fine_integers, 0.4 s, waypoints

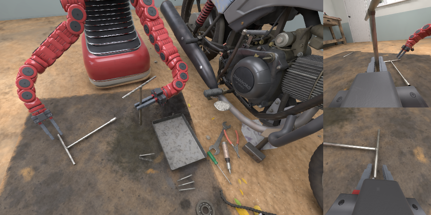R 564 -426 44, 61 24 -75, 37 -93 0, 32. L 666 5 230, 26 -96 -1, -97 -26 0, 10. Camera 1141 -82 794, -59 26 -77, 35 93 4
56419,-42597,4360,-27735,-5400,-10411,3183,66556,506,23007,14111,-10811,13967,1010

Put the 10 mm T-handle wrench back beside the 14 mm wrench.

57034,-41883,1576,-27742,-5386,-10410,3183,66550,502,23023,14106,-10810,13971,6
